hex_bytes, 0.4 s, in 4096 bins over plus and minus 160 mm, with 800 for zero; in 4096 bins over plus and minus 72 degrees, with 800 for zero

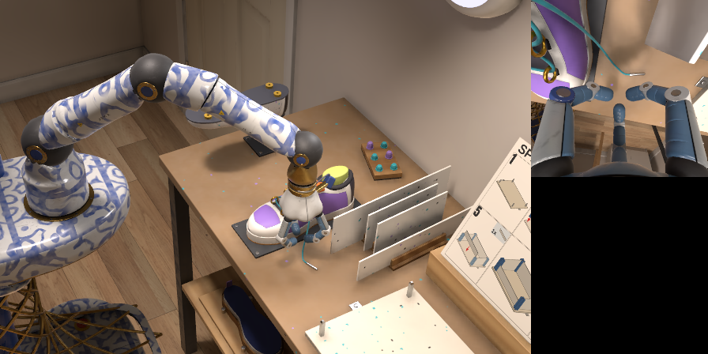R 95 1246 1264, 0 100 0, 27 0 -96, 20, tips 0 -18 133, 16 9 132, -15 9 133. Base. Camera 1313, 1 65 76, 100 -2 0

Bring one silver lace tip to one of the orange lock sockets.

8138237ED8077FFC4FDAE800800800800800800800800800800800800
